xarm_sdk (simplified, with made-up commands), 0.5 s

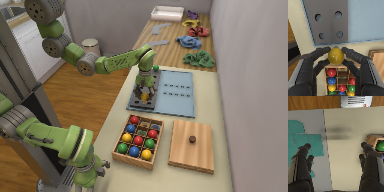R 459 -294 147, 0 0 -100, 0 100 0, 126, tips 18 -74 147, 18 74 147, -18 74 147, -18 -74 147. L 517 205 127, -1 1 -100, 100 -6 -1, 26, tips 19 21 146, 18 -21 146, -18 -21 146, -18 22 146. Base. Camera 679 -495 784, -17 72 -67, 97 23 0
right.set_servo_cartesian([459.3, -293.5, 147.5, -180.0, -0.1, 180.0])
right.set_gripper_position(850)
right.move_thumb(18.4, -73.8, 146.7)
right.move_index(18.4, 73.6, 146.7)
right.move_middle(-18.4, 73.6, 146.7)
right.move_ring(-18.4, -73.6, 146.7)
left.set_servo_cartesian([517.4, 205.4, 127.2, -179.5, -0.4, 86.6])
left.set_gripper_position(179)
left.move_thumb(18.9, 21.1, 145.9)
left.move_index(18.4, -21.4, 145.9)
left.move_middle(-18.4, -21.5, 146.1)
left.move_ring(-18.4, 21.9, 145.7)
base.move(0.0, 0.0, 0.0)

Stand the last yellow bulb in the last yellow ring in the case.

right.set_servo_cartesian([459.3, -293.8, 147.4, -180.0, 0.0, 180.0])
left.set_servo_cartesian([544.9, 92.1, 123.5, -179.6, 0.1, 86.5])
left.set_gripper_position(80)
left.move_thumb(18.6, 13.2, 143.1)
left.move_index(18.4, -10.4, 142.9)
left.move_middle(-18.4, -9.7, 142.2)
left.move_ring(-18.4, 11.0, 142.7)
